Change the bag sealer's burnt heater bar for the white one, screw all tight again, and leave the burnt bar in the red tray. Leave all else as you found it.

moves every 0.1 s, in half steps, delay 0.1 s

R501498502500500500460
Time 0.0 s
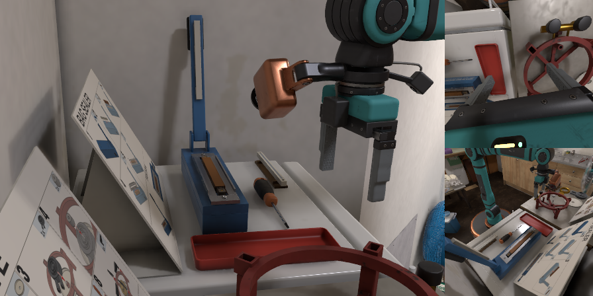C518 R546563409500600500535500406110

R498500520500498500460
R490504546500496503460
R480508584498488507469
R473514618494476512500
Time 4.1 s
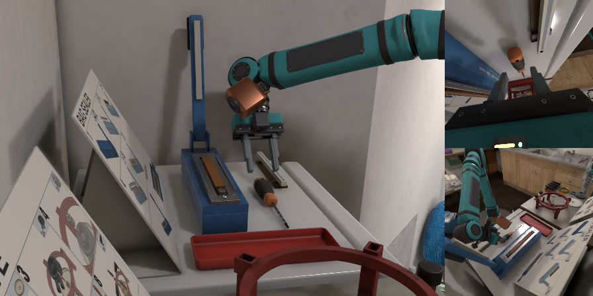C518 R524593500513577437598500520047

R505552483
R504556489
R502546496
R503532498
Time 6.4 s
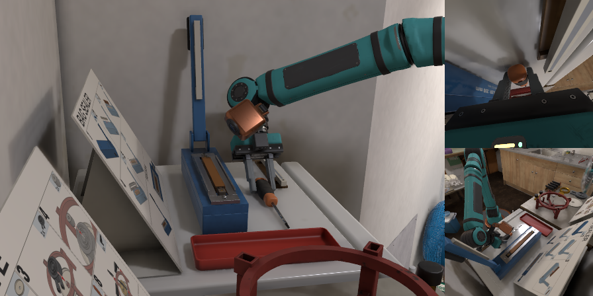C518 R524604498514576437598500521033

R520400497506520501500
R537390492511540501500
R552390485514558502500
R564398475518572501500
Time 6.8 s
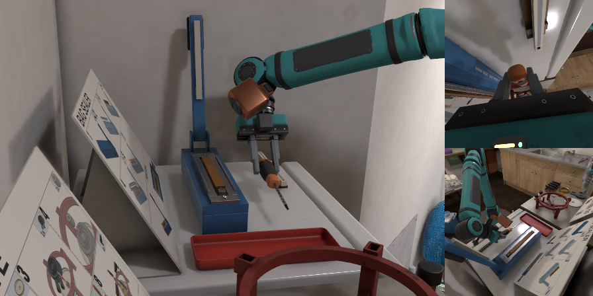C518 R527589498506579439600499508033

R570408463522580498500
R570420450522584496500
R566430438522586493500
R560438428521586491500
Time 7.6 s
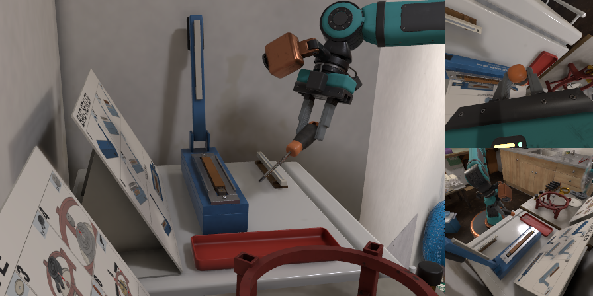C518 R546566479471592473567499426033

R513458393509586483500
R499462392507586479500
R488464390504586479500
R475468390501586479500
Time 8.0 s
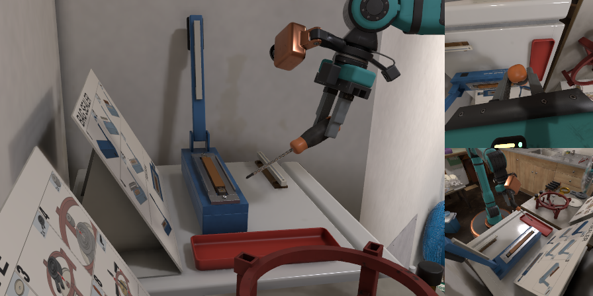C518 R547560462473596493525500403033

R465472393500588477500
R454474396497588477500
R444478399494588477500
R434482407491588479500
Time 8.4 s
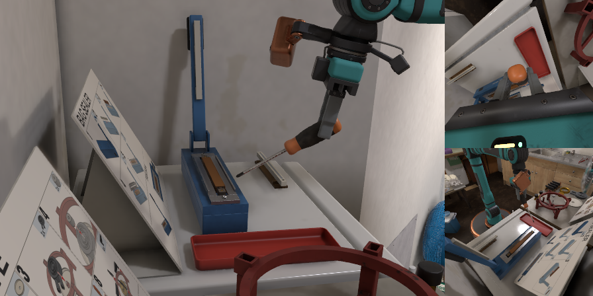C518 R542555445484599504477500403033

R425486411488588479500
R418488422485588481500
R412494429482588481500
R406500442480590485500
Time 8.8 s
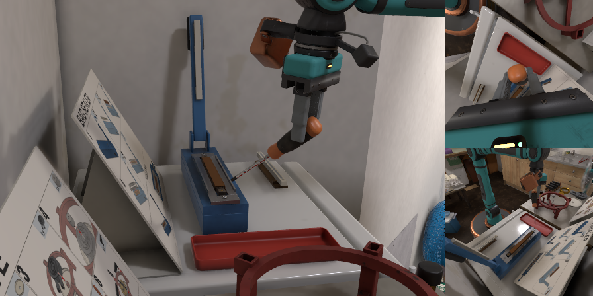C518 R529553431497600502434500425033

R403510451479590486500
R410524463480584490500
R423538476482570494500
R449550487489548496500
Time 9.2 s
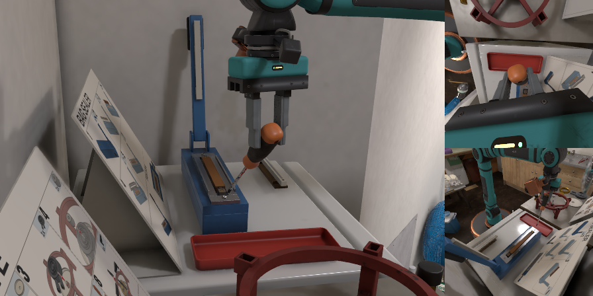C518 R514556423503599491407500464033

R473552498
R488532514500510500500
R491502537504502502500
R487472568510500503500
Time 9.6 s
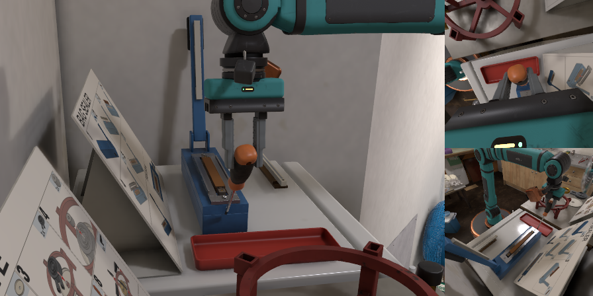C518 R509563423503599487402500480033

R483456595514500505500
R479456613518500504500
R478462618518500504508
R484474599515500503500
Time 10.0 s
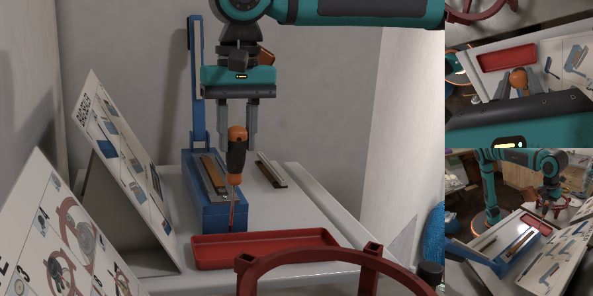C518 R506558438501600493402500480032

R488484573511500501500
R496492541507500502508
R498494520
R501496507
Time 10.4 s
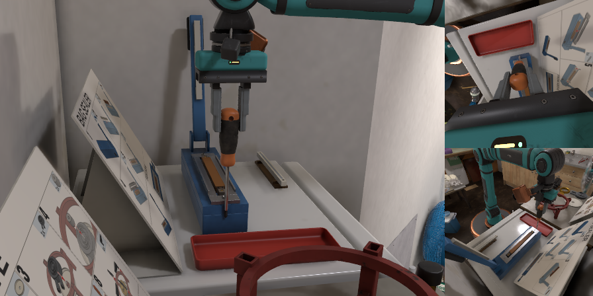C518 R503555449500600499402500480032

hold
hold
hold
R503472498502500499490
R503446498
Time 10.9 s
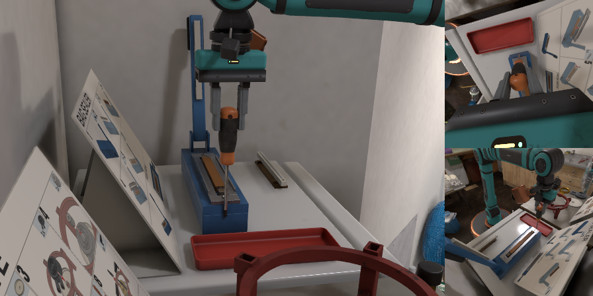C518 R503555450500600500402500480031

R501418502
R502408509
R497422522
R495446532
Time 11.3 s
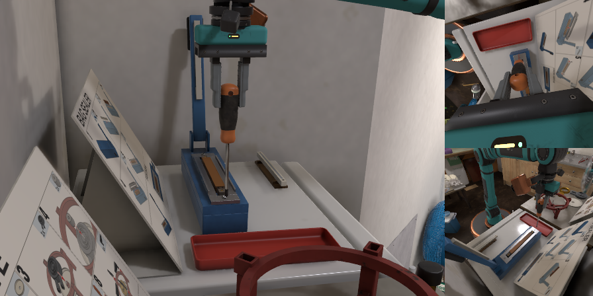C518 R503542451500600500402501480031

R497476528
R499494518
R502502506
hold
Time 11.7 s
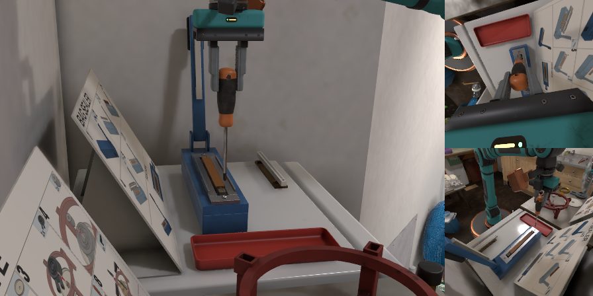C518 R502540455501600500402501480031

hold
hold
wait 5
R504516499498504501500
R506532498498506501500
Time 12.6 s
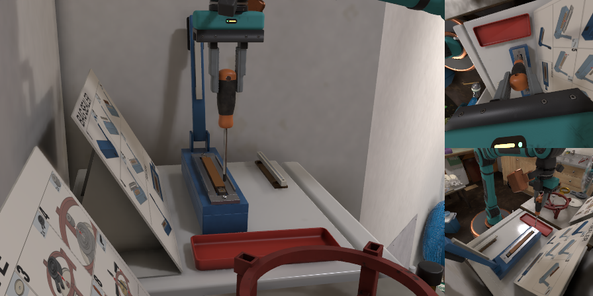C518 R502540454500600500402500480031

R506540498
R503534498
R503524498
R502518499
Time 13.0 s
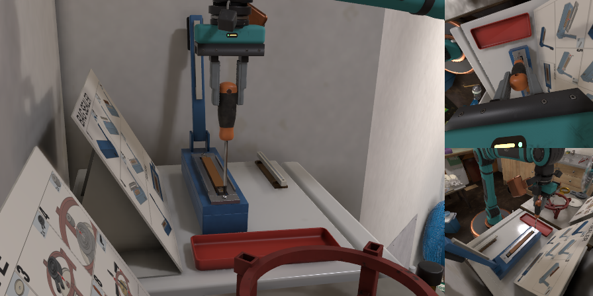C518 R503547454500600499402500482031

hold
hold
R502502499500500500500
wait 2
R504500499500454500500
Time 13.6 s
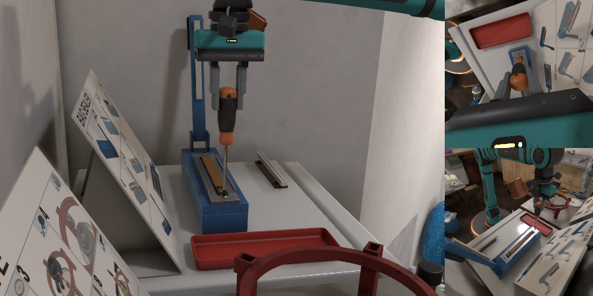C518 R503548454500600500402500482031

R504500499500408500500
R504500499500368500500
R504500499500356500500
R504500502500352500500
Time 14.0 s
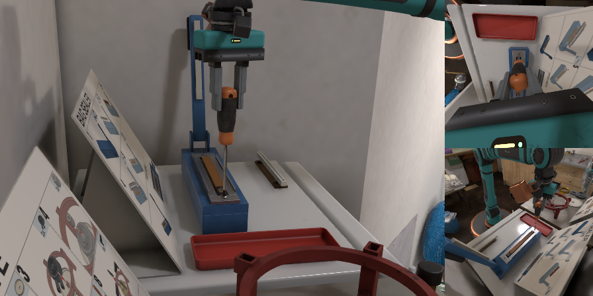C518 R503548454500600500420500440031

R504500502500352500500
R504500502500350500500
R504500502500350500500
R503500500500350500500
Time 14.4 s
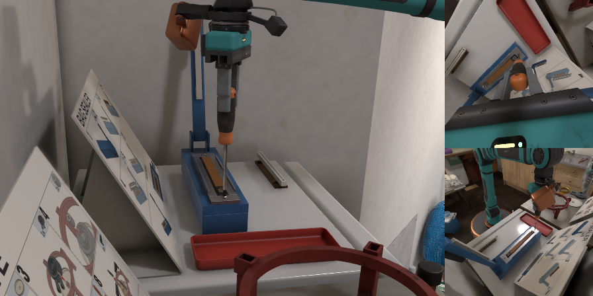C518 R503548455500600500489500401031

R501500502500350500500
R501500502500350500500
R501500502500350500500
R501500502500350500500
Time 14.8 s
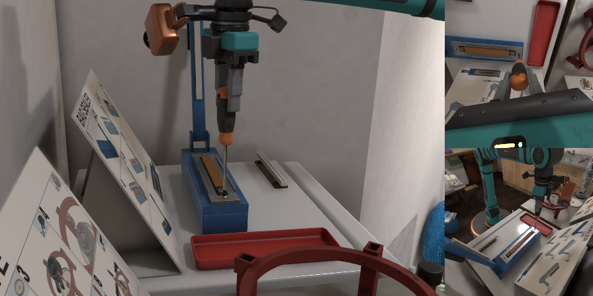C518 R503548455500600500566500425031

R500500500500350500500
R500500500500350500500
R500500500500350500500
R500500500500350500500
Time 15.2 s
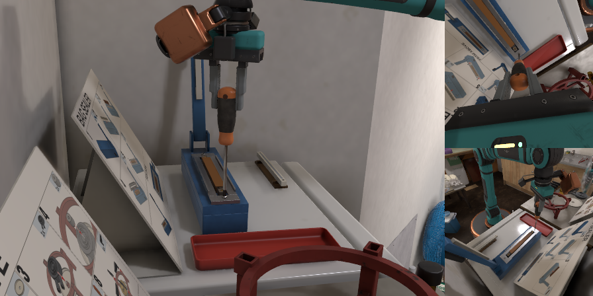C518 R503547455500600500600500497031

R499500498500350500500
R499500498500350500500
R500500497500350500500
R500500497500358500500
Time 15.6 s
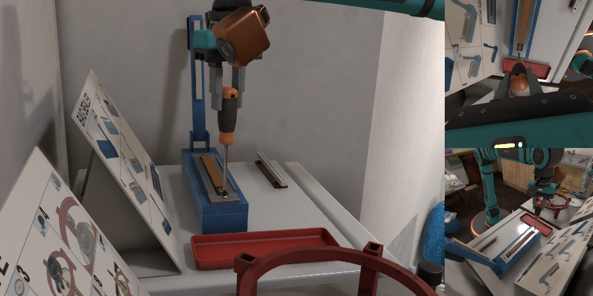C518 R502547455500600500570500572031

R500500497500396500500
hold
R502500499500478500500
hold
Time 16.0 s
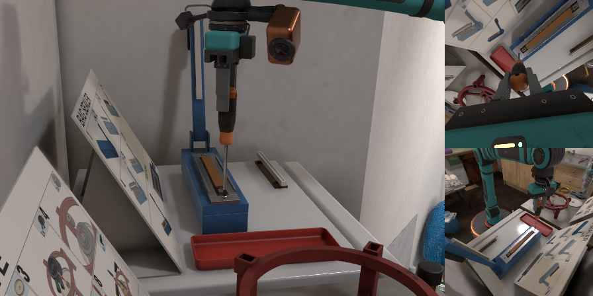C518 R502547455500600500523500597031

hold
hold
R503494498500494500500
R503488498500496500500
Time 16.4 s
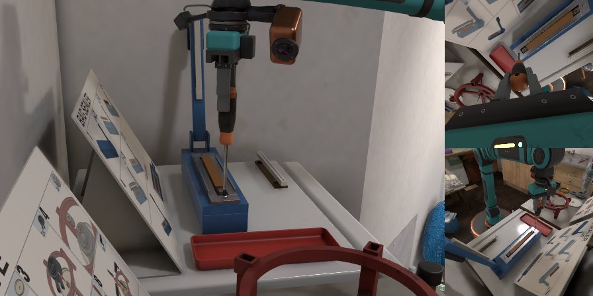C518 R502547455500600500521500598031

R504486499500534500500
R504488499498582501500
R504492502498622501500
R503496500498640501500
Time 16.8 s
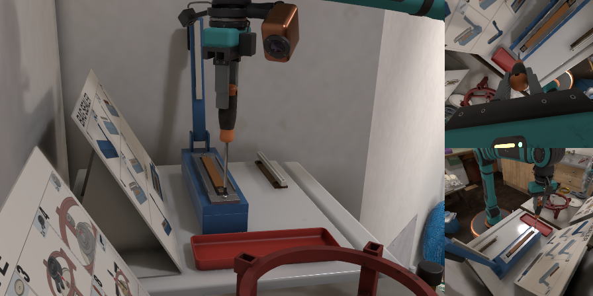C518 R502546455500600500551500586031

R503496500500644500500
R503496500500646500500
R504496499500646500500
R504496499500648500500
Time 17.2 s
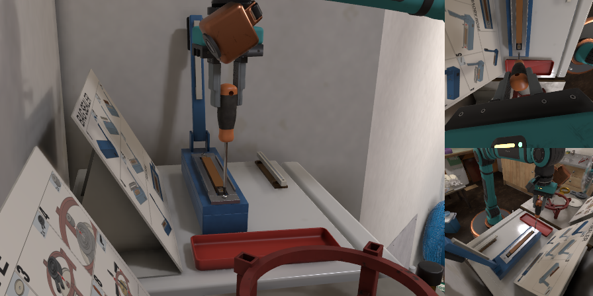C518 R502546455500600500597500523031

R506496501500648500500
R504498499500648500500
R504498499501648502500
R506498498501646502500
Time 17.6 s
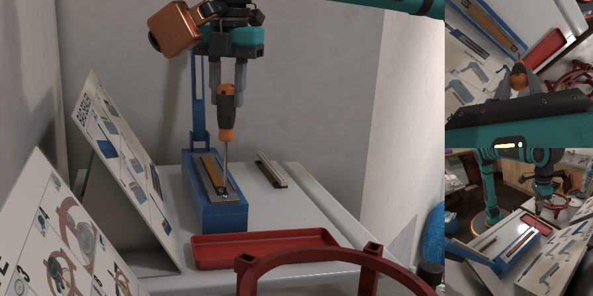C518 R503546455501600499583499445031

R505496496501646502500
R503496498500646500500
R503496498500648500500
R503498498500648500500
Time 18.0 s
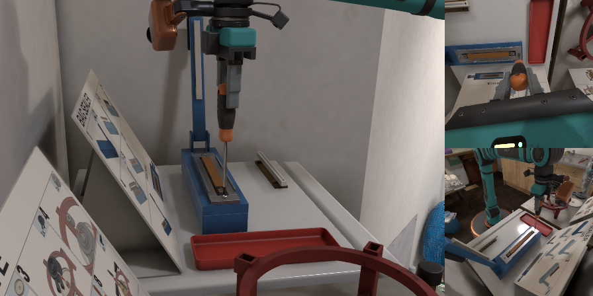C518 R503546455500600499517499401031

R503498498500646500500
R503496498500646500500
R500496497500646500500
R502496499500648500500
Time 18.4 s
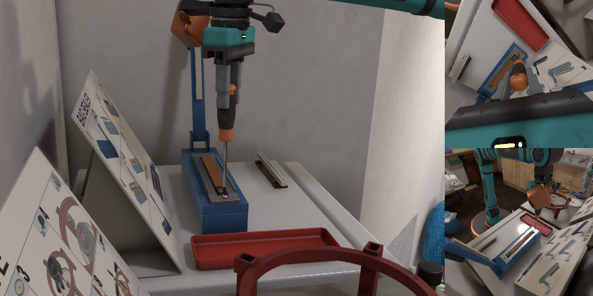C518 R503546454500600499440499420031

R500498497500648500500
R502498499499646498500
R502498499499642498500
R502502499499610498500
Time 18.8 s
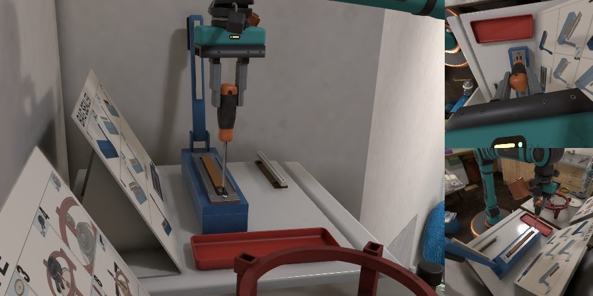C518 R503546454499600500401499488031

R502510499500572500500
R502510499500534500500
R502506499500514500500
hold
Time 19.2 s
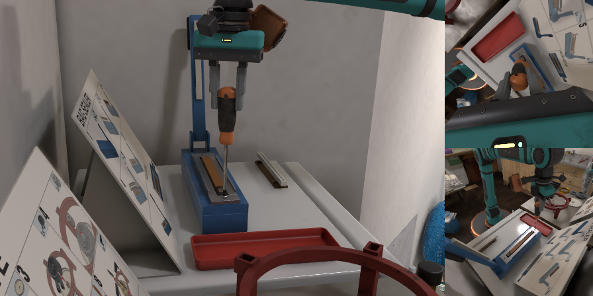C518 R503547454500600500402500520031

hold
hold
R504500499500454500500
R504500499500408500500
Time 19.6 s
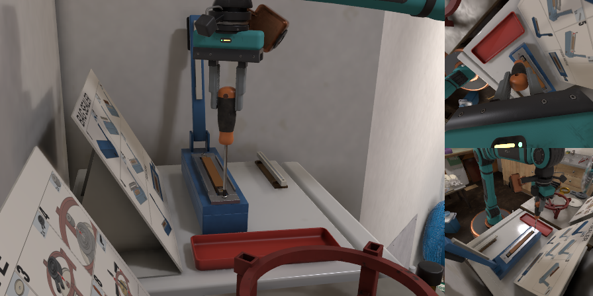C518 R502547454500600500402500518031

R504500499500370500500
R504500499500356500500
R504500499500352500500
R504500499500350500500
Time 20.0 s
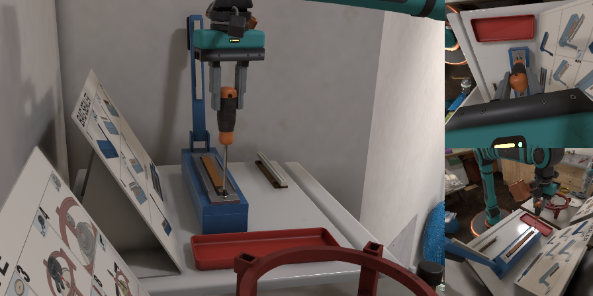C518 R503547454500600500415500447031

R504500502500350500500
R504500502500350500500
R504500502500350500500
R504500502500352500500
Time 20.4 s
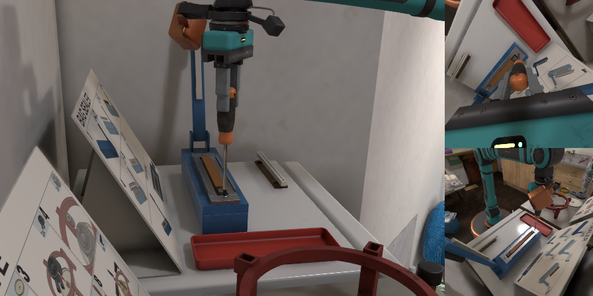C518 R503547454500600500480500402031

R503500500500352500500
R501500502500352500500
R501500502500350500500
R501500502500350500500
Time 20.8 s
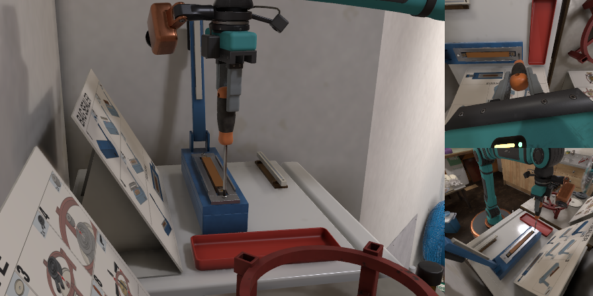C518 R503547455500600500558500418031

R501500502498350501500
R500500500500350500500
R500500500500350500500
R500500500500350500500
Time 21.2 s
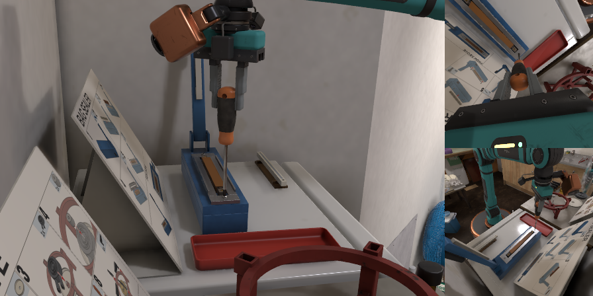C518 R503547455500600500599500486031

R500500500500350500500
R500500500500352500500
R500500497500352500500
R500500497500352500500
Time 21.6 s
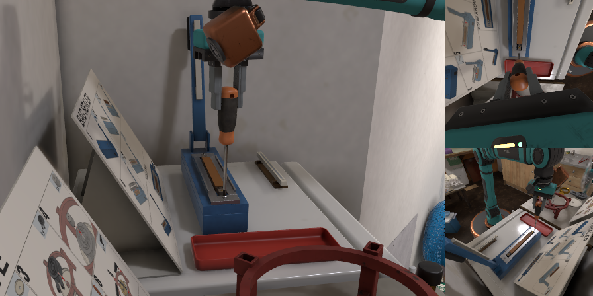C518 R502547455500600500578500563031

R500500497500354500500
R500494497500386500500
R502488499500430500500
R502486499500504500500
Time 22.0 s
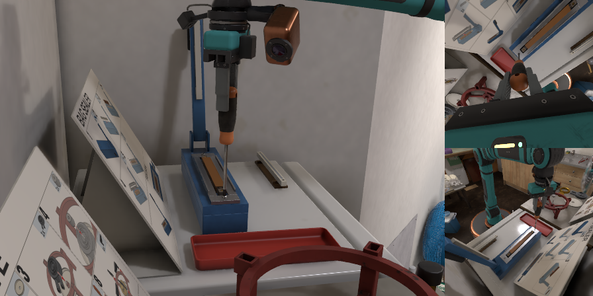C518 R502547455500600500522500597031

R504488499498570501500
R504492499500618500500
R503496500500640500500
R504496502500644500500
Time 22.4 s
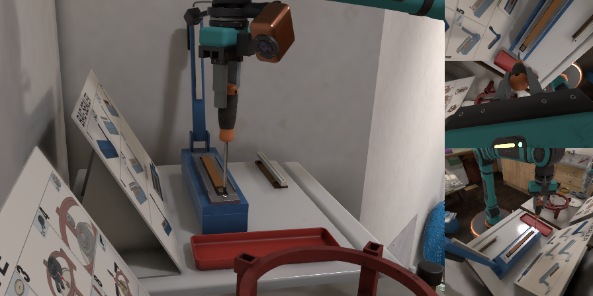C518 R502546455500600500565500576031

R504496502498646501500
R506496501498646501500
R504496499498646501500
R504498499500648500500
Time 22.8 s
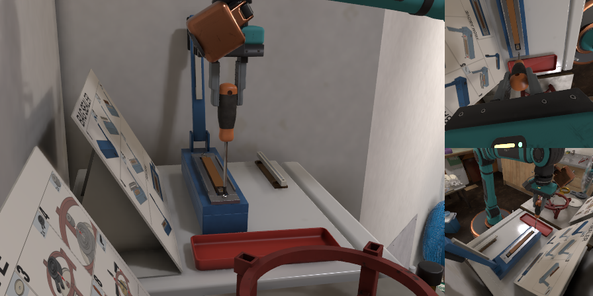C518 R503546455500600499600500505031

R504498499500648500500
R506496498500648500500
R506496498501646502500
R505496496501646502500
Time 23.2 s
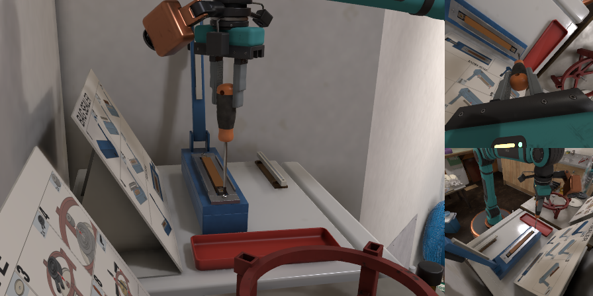C518 R503546455500600499572499431031

R503498498500646500500
R502498496500648500500
R503498498500648500500
R503496498500646500500
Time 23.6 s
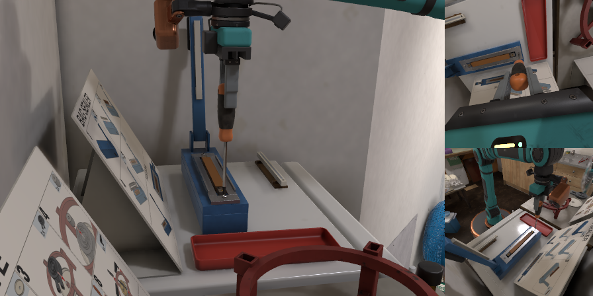C518 R503546454500600499499499400031

R503496498500646500500
R500496497500646500500
R500496497500648500500
R500498497499648498500
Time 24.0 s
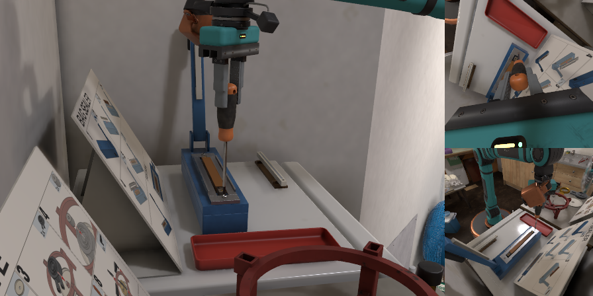C518 R503546454499600500427499432031

R502496499499648498500
R502498499499644498500
R502502499499614498500
R502510499500576500500
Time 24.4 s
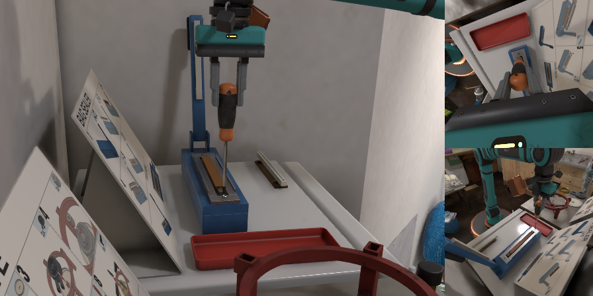C518 R503546454499600500400499504031

R502510499500538500500
hold
hold
hold
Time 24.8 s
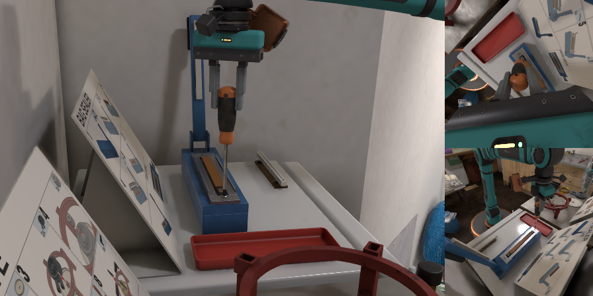C518 R503547454500600500402500521031

hold
R503500500500454500500
R504500499500408500500
R504500499500368500500
R504500499500356500500
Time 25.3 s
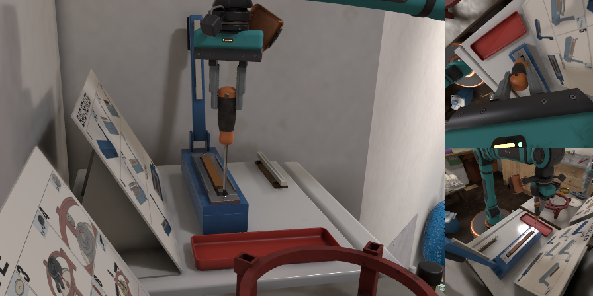C518 R503547454500600500400500494031

R504500499500352500500
R504500499500352500500
R506500501500350500500
R504500502500350500500
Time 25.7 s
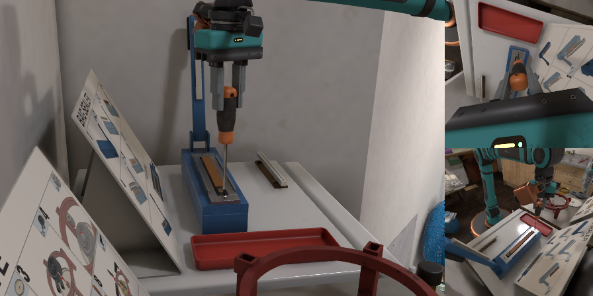C518 R503547454500600500435500424031

R504500502500350500500
R504500502500352500500
R504500502500352500500
R501500502500350500500
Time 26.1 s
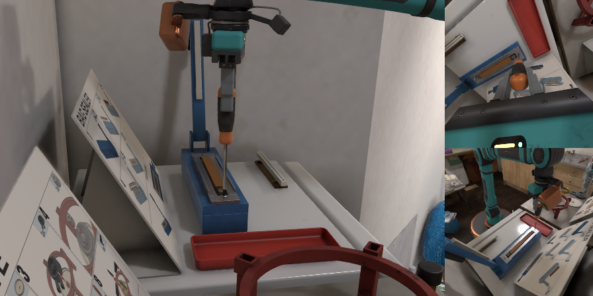C518 R503547454500600500511500401031

R501500502500350500500
R501500502500350500500
R501500502500350500500
R501500502500350500500
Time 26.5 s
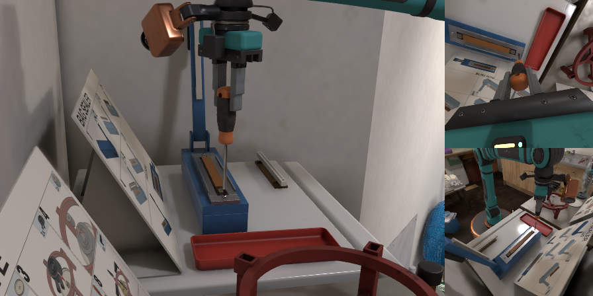C518 R503547455500600500580500440031

R500500500500350500500
R500500500500352500500
R500500500500352500500
R499500498500352500500
